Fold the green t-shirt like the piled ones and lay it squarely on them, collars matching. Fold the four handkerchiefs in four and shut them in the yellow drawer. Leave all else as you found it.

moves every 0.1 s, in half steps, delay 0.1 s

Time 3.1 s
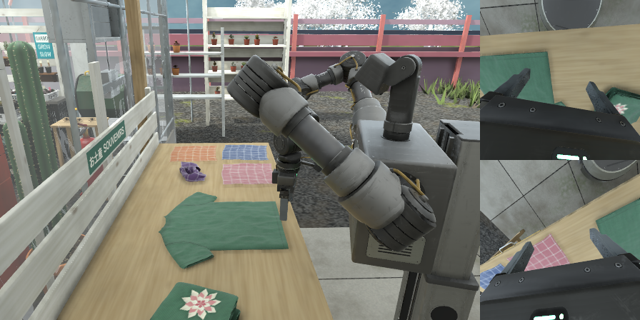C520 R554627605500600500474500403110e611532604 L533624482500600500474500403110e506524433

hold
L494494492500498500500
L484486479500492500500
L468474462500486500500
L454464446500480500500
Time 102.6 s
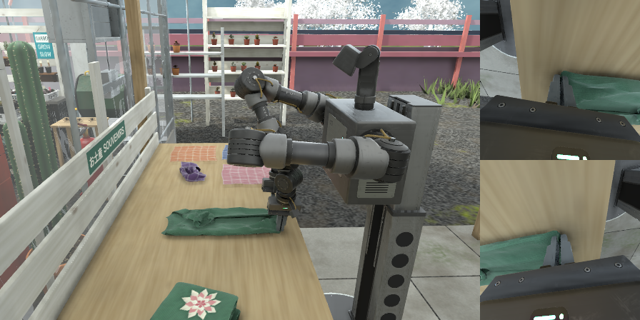C520 R532666554492598481600508503004e507546586 L534666521493598517400493497004e502571470

L497504499
hold
hold
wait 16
R498492501501500497500e498498516 L497492499499500498500
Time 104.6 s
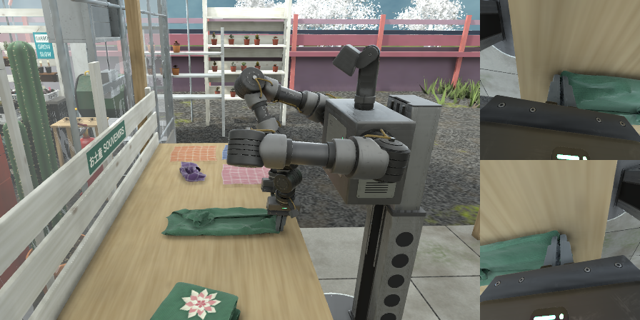C520 R532666554493598481600508503004e507545587 L534666521493598517400493497004e501571469

R496478500502500495500e499492538 L496478500500500496500
R493462499502500490500e502482558 L492460501501500493500
R489448500502500490500e505476570 L489448500500500491500
R487440499500500491500e507478576 L487440499500500491500
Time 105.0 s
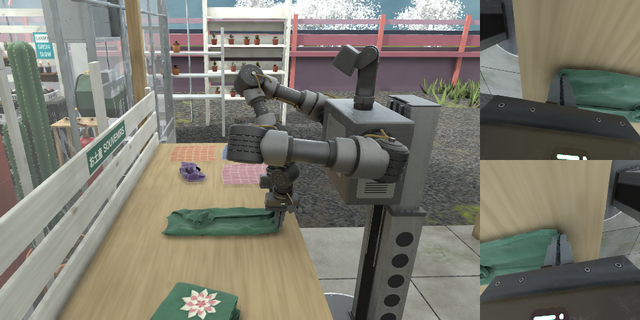C520 R530659554498598483600503503004e508542597 L532659521497598517400498497004e502564465

R482442499500500491500e510482570 L482440499499500492500
R478444499501500493500e516474554 L478444499499500494500
R473446499501500493500e522466539 L473446499501500493500
R470446496499500494500 L471448498501500493500
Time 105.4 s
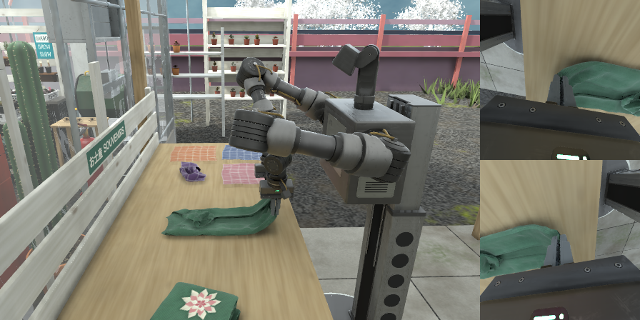C520 R526647554503599483600497503004e511537609 L528647521502598517400503497004e505554457

R467448495499500494500 L468448497499500494500
R465452496500500496500 L463450497500500496500
R462454497500500496500 L460452498500500496500
R459456496501500493500 L457456497499500494500
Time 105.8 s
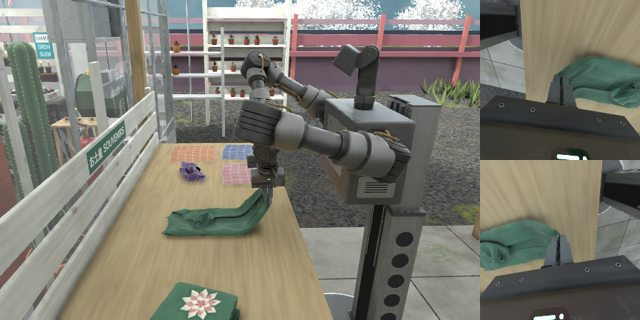C520 R519637553507598483600493503004e515530615 L521637521506598518400507497004e508548451

R455458498 L455460496499498494500
R453464497499500494500e512482503 L452464495500498496500
R450466496499500494500e508486499 L451466498500500496500
R447468495500500496500 L448468497500500496500
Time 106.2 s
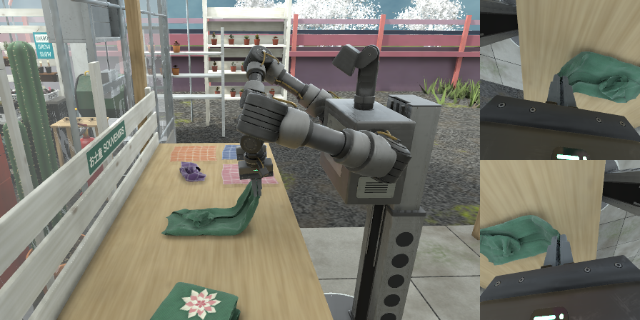C520 R509629552512598483599489503004e517527616 L511629520510598518401511497004e511544448

R448472497500500496500 L448472497500500496500
R457480497 L457480497500500496500
R469486499501502497500 L468486497
R482492499 L482492499499500498500
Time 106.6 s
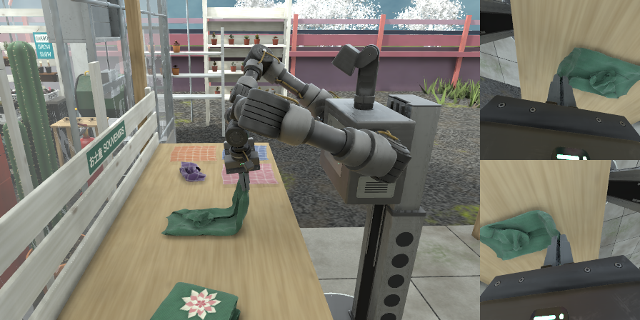C520 R500624551514598483599486503004e517527614 L502624519513597518401514497004e511542448

hold
hold
hold
hold
hold
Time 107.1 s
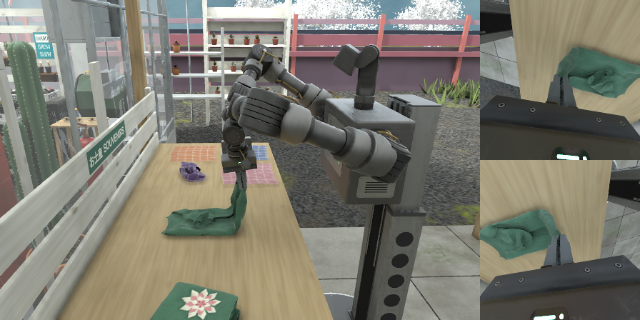C520 R499624551514598484599486503004e517526614 L501624519514598518401514497004e511542449

L501500497
hold
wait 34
B501500500
B509500500
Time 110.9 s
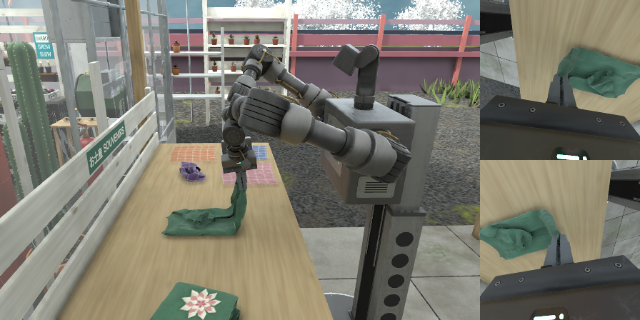C520 R499624551514598484599486503004e517526614 L501624519514598518401514497004e511542449

B523500501
B537500501
B548500501
B555500501
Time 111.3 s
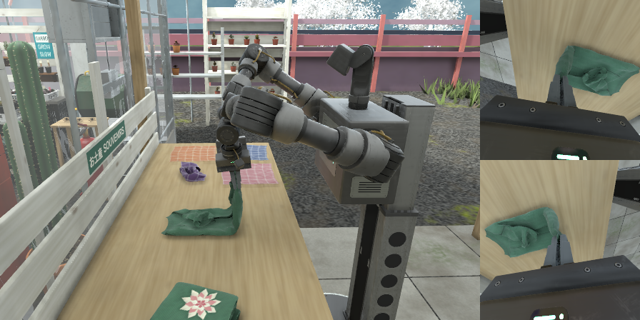C520 R488623551514598484599487503004e503526614 L490623519513598518401514496004e497542448

B554500501
B547500501
B535500501
B521500500
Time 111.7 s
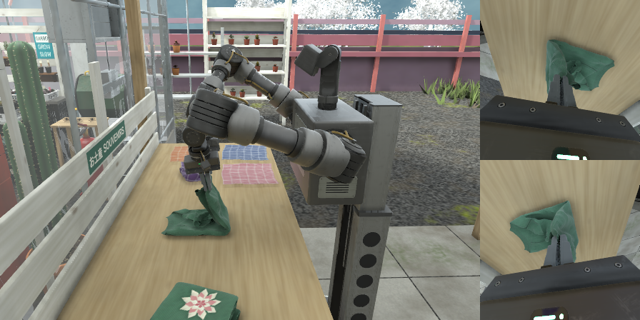C520 R465624550515598484599486503004e482527613 L467624518514597518401515496004e477542448

hold
hold
hold
hold
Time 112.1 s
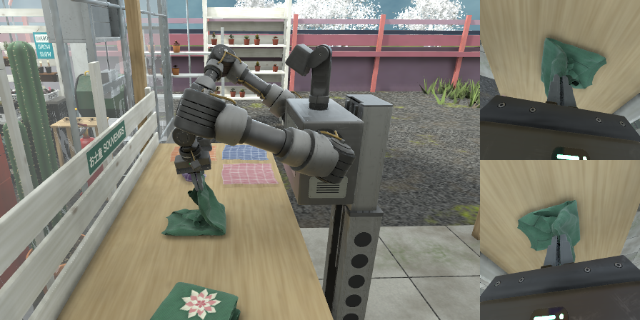C520 R463624550514598484599486503004e480526613 L465624518513598518401514496004e475542448

hold
hold
hold
R493504499499500498500 L493504499499500498500
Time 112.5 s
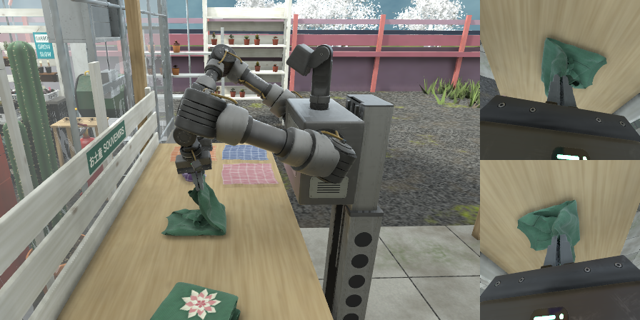C520 R462624550514598484599486503004e480527613 L464624518514597518401515496004e475542448

R481512497500500496500 L479512498500500496500
R466522498500500491500 L464522498500500491500
R456530495501500488500 L455530496501500488500
R454534494499500487500 L455534496501500488500
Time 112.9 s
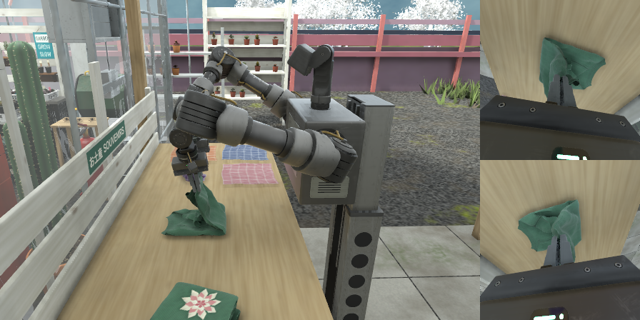C520 R458627550519597484598482503004e477531610 L460627518518597518402519496004e473546450

R457536497499500487500 L456536495501500488500
R460540498499500487500e471554474 L462540497500502489500
R462542499501500488500e471558469 L463542497500500489500
R466546498501500488500e476554465 L466546498499500487500
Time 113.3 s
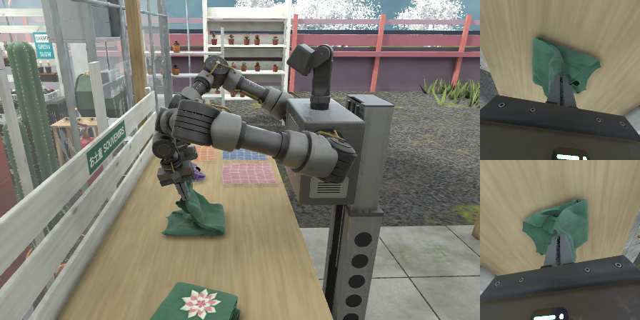C520 R449635549528595483596472503004e471542604 L451635517526595518404527497004e470552457

R468546497501500488500e478552461 L466546498501500487500
R472548495501500488500e480558461 L471548498501500488500
R475550498501502488500 L475550498500500489500
R478552499500500489500 L478552499500500489500
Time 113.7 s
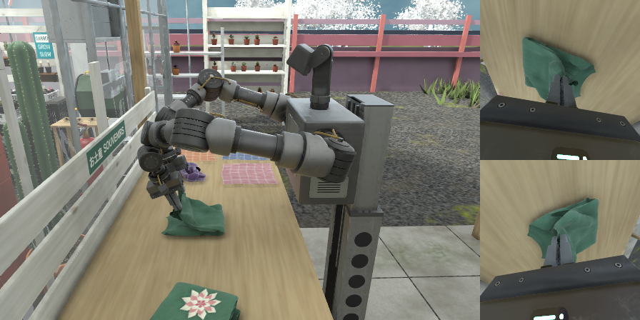C520 R442645548536592484593464503004e467554595 L444645516535592519407536497004e467560466

R478552499500500491500e487560462 L478552499500500491500
R485544500499500494500e492552468 L485544500499500494500
R493534499500500496500e496542476 L493532499500500496500
R498516501501500497500e497520488 L498516501
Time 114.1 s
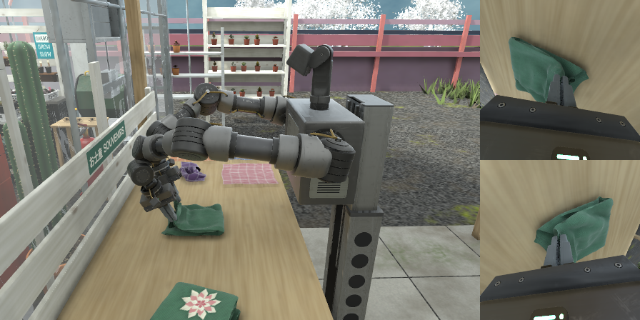C520 R438655548542589484591458503004e465564588 L440655516541589519409542497004e466567474

hold
hold
hold
R500500500
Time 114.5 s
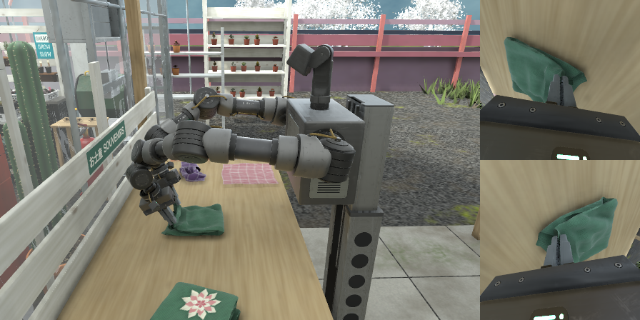C520 R438656548542589484591458503004e465565588 L440656516541589519409542497004e466568474

hold
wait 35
R498508501 L495508498
R496518500499500498500 L490518498499500498500
R495522498 L484524498
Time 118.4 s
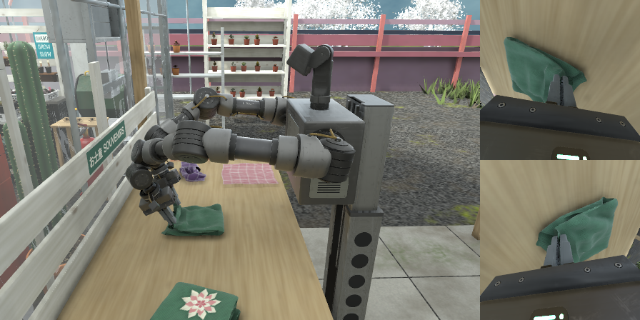C520 R438657548542589484591458503004e465567587 L439657516541589519409542497004e466570476

R493522499 L482522499
R494518501 L485518500
R496514500500500500511 L491512500501500502512
L495506498
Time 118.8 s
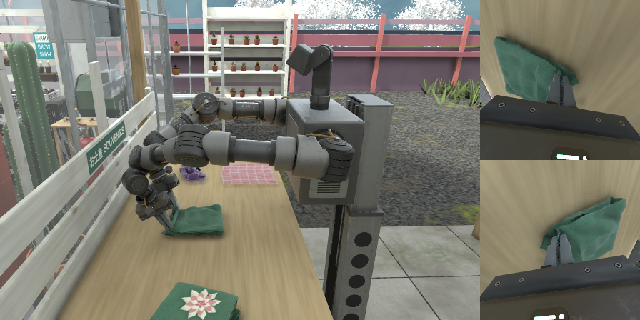C520 R437661548543589484590457503004e465570585 L436661516542589519410543497004e466574481

L497502499
hold
R498500501499500503500
R494500501500500504500 L496500500499500503500
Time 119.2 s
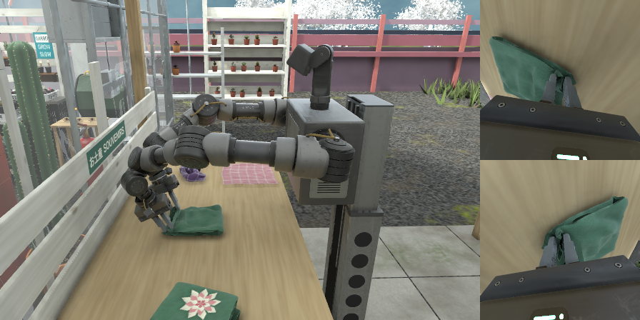C520 R436662548543589484590457503015e465571585 L436662516541589519409542497016e466574481

R489498500499500507500 L489500500499500507500
R482498499500500509500 L482500499500500509500
R480500500500500511500 L482498499500500511500
R479500498501500513500 L480498500499500513500
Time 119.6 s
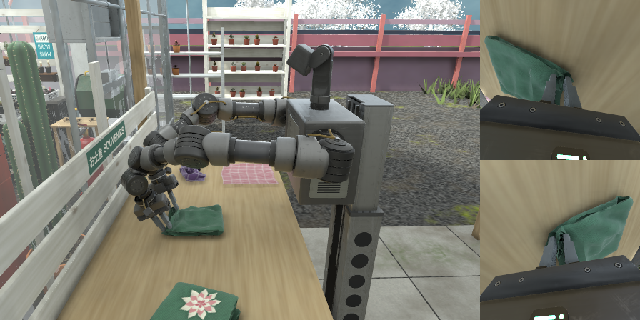C520 R434662548538591483592462503015e465570586 L433662516537591519408538497016e466573480

R479496498499500513500 L482496499499500513500
R487496499 L489496500
hold
L500500500
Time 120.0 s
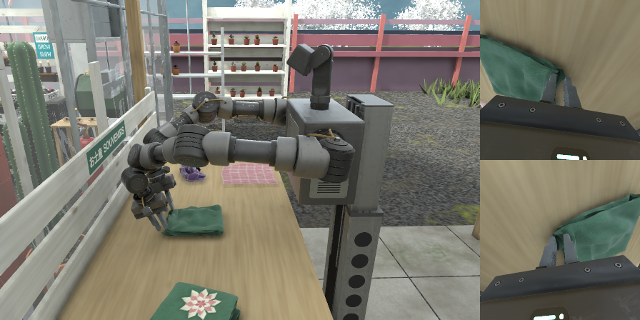C520 R430661548532593483595468503015e464569587 L430661516531593518405532497016e466572478

hold
hold
hold
hold
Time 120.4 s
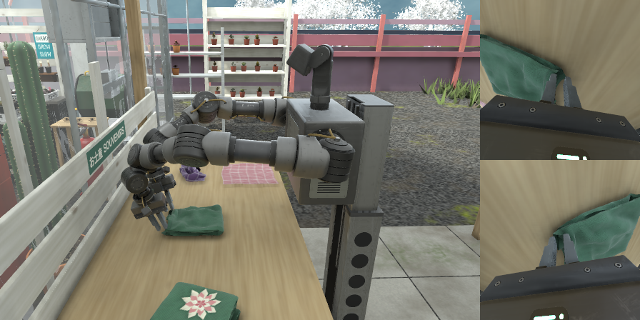C520 R430661548532593483595468503015e464569587 L430661516531593518405532497016e465572478

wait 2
R498480501501500513500 L497482499499500513500
R498460501501502526505 L498462501498500525505
R505438502499502531500 L507438501500500530500
R520430500499500531511 L523428503500500530507
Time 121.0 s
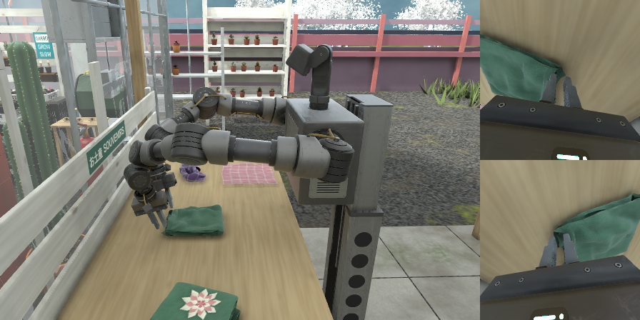C520 R430656548521596483598479502015e465560597 L430657516520596517402521497021e466565467

R542426501500500529500 L547424501500500530500e520428417
R566428501501500526506 L571430501499500527506
R586442501498500516500 L591442503500500515500
R595458501499498507506 L598458504501502506506
